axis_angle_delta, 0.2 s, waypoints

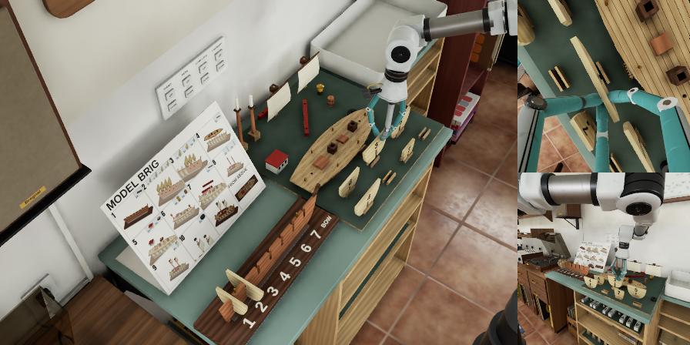R 405 -489 915, 4 12 -99, 21 -97 -11, 3, tips 0 -7 198, 10 6 200, -5 0 198. Base. Camera 291 669 2112, 26 -59 -76, -94 -34 -6

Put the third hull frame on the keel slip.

position: 0.1 1.3 1.4; rotation: 0.03 0.03 -1.00 1.8; gripper: 0.4; thumb: 0.0 1.0 -0.4; index: -1.9 -1.3 -0.9; middle: 1.5 -0.3 -0.6
base: 0.0 0.0 0.0
